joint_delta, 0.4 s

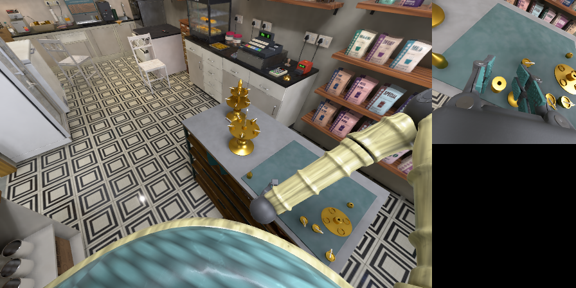R joints 103 12 37 138 35 96 159, 542 -98 952, 74 -27 -61, -34 -94 0, 47. Torso joints 796. Base. Camera 123 30 1643, 62 26 -74, 39 -92 0

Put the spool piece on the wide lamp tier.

R493498498494497499500500 B500500500
